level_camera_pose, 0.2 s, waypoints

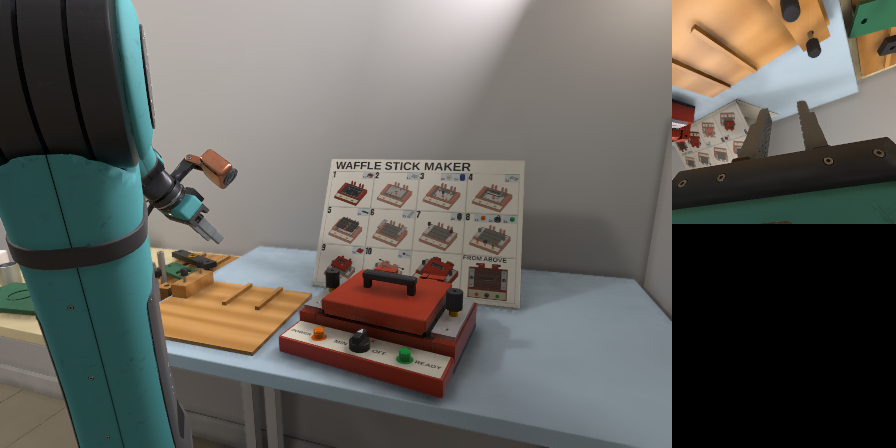R -281 242 895, 45 76 47, -73 1 68, 32. Camera 368, -1 24 97, 100 2 0
R430561474545576547427501568032

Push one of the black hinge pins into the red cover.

R420568479539570560416500554032
